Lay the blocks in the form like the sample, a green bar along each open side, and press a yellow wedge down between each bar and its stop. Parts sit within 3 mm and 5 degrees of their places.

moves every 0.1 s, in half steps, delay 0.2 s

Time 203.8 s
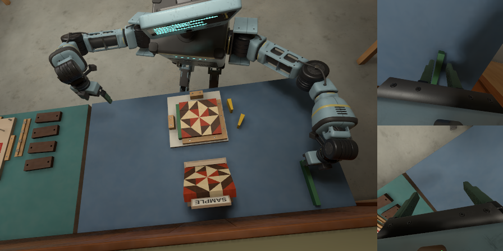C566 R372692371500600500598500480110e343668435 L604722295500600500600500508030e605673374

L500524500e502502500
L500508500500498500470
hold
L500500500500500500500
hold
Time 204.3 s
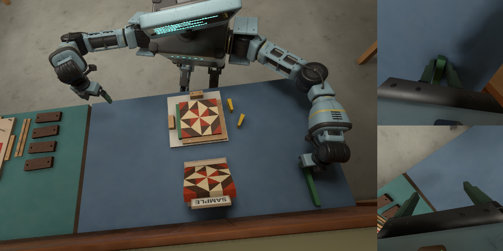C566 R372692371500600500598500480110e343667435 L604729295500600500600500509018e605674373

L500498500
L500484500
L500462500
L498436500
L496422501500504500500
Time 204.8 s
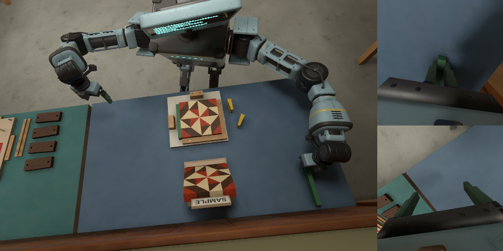C566 R372692371500600500598500480110e343667435 L604725295500600500600500508017e605673373

L487426506500516500500
L476444515500532500500
L456468526500552500500e517484523
L440488538500568500500
L429498546500576500500
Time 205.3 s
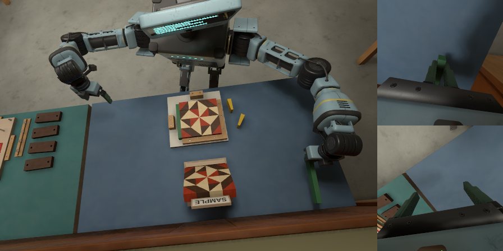C566 R372692371500600500598500480110e343668435 L599709299500600500599500485017e606667375

L423500547500578502500
L421500547500576502500
L422500549500578502500e513502516
L422500549500578502500e508498511
L422500549500578502500e503498504
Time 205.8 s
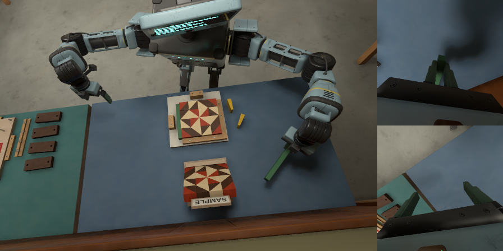C566 R372692371500600500598500480110e343668435 L579708312501600500563500423017e611668381

L422500549500578502500e500496502
L422500549498576502500
L421500547498576502500
L421500547500576500500
L422500549500576500500
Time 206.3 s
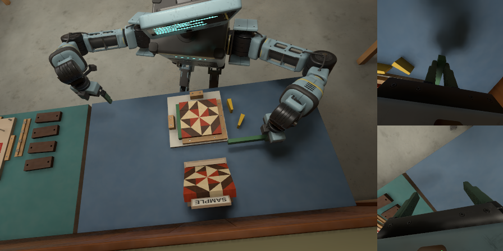C566 R372692371500600500598500480110e343668435 L558708326500600500495500400017e611668382

L422500549500578502500e482490481
L422498549500578502500e478486478
L423498547500576502500e473488473
L423500547500576502500e468490469
L422500549500578500500e461488464
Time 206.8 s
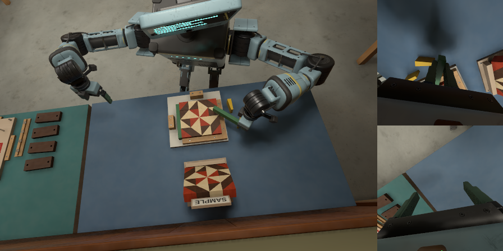C566 R372692371500600500598500480110e343668435 L537708339500600500429500429017e605665375

L424500549500576500500e457488463
L423498547500576502500e450488462
L423500547500576502500e444488461
L424500549500578502500e440488462
L424498549502576502500e434492461
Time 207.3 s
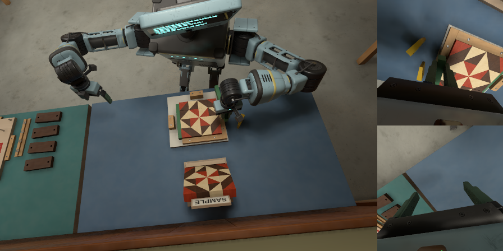C566 R372692371500600500598500480110e343668435 L516709353501600499400501495017e593662365

L424498549500576500500e428490462
L423500547500578500500e420492464
L423500547500576502500e421496468
L423500547500576502500e418496472
L423500547500576502500
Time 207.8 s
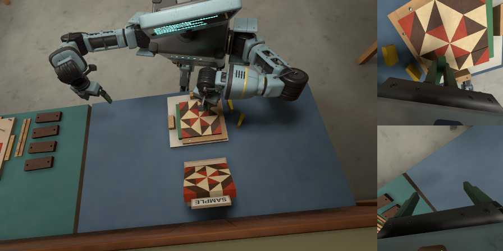C566 R372692371500600500598500480110e343668435 L495709367501600500423501564017e572659356

L423500547500576500500
L425498546500576500500
L431500543500566502500e419500493
L441504535500552502500
L460512526500532500500
